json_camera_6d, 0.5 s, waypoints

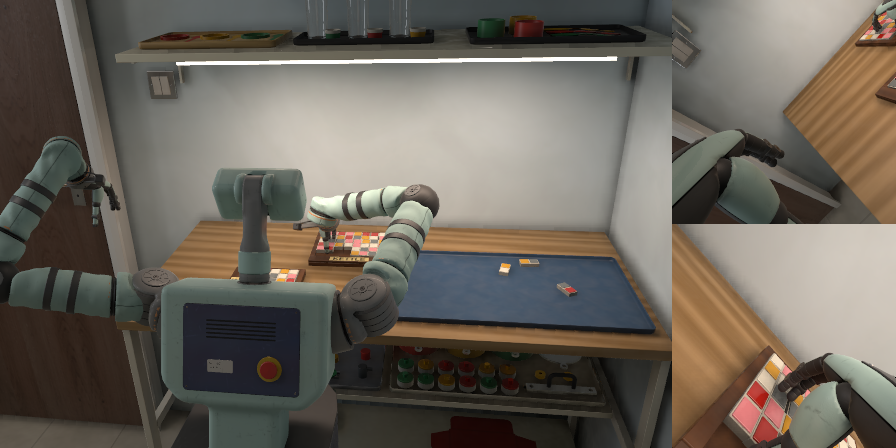R -20 54 1741, 7 82 57, 12 -58 81, 57, tips 13 4 105, 18 74 106, 3 74 106. L -550 -23 1427, 4 91 41, -14 41 -90, 81, tips 13 10 103, 18 -89 104, 3 -90 105. Base. Camera 1643, -3 -91 -41
{"right": {"position": [-0.020, 0.054, 1.741], "rotation": [-0.990, -0.016, 0.141, 0.124, -0.577, 0.807], "gripper": 0.057, "thumb": [0.013, 0.004, 0.105], "index": [0.018, 0.074, 0.106], "middle": [0.003, 0.074, 0.106]}, "left": {"position": [-0.550, -0.023, 1.427], "rotation": [0.989, 0.024, -0.146, -0.143, 0.411, -0.901], "gripper": 0.081, "thumb": [0.013, 0.010, 0.103], "index": [0.018, -0.089, 0.104], "middle": [0.003, -0.090, 0.105]}, "base": [0.000, 0.000, 0.000]}

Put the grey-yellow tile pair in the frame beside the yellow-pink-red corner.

{"right": {"position": [-0.014, 0.039, 1.733], "rotation": [-0.989, -0.022, 0.146, 0.132, -0.571, 0.810], "gripper": 0.056, "thumb": [0.013, 0.005, 0.105], "index": [0.018, 0.074, 0.106], "middle": [0.003, 0.074, 0.106]}, "left": {"position": [-0.550, -0.023, 1.428], "rotation": [0.989, 0.027, -0.146, -0.144, 0.412, -0.900], "gripper": 0.081, "thumb": [0.013, 0.010, 0.103], "index": [0.018, -0.089, 0.104], "middle": [0.003, -0.090, 0.105]}, "base": [0.000, 0.000, 0.000]}
